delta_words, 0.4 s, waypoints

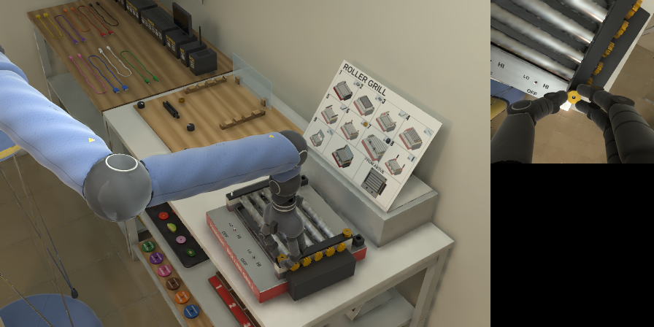R 97 1142 1018, 1 100 0, 78 -1 -62, 14, tips 0 -19 176, 15 17 178, -15 17 177. Base. Camera 2160, 0 63 78, 100 0 0

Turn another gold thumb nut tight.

R up 1 near 2 ccw 26 open 10t500494500i500507500m500507500 B500500500
